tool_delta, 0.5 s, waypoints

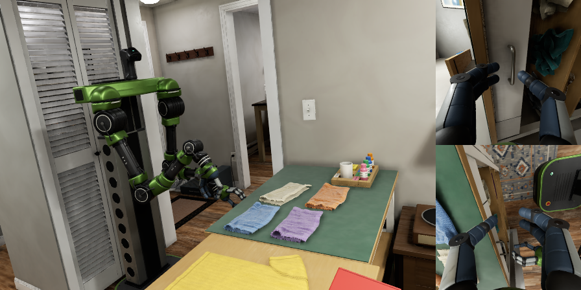R -92 548 1434, 1 100 0, -81 1 58, 36, tips 0 -27 145, 12 26 146, -12 26 147. L 43 677 1645, 77 26 -59, -16 96 22, 31, tips 0 25 146, 12 -23 147, -12 -23 146. Base. Camera 1437, -3 22 98, 99 12 0

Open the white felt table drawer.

R500500500500500500501t500500500i500500500m500501500 L489510496499491489501t500500499i500500499m500500500 B500500500
